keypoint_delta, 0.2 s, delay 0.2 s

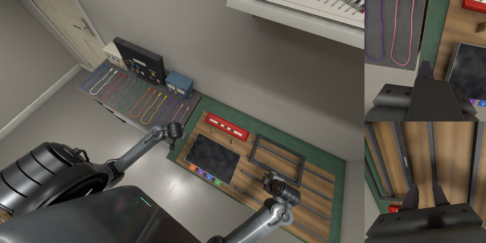R 475 763 -55, 26 95 18, -43 28 -86, 35. L -9 748 211, 12 97 22, 87 0 -50, 0. Base. Camera 868, 0 93 36, 100 0 0

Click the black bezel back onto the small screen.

R613502504470519476466502474 L500500500500501500500501500 B500500500
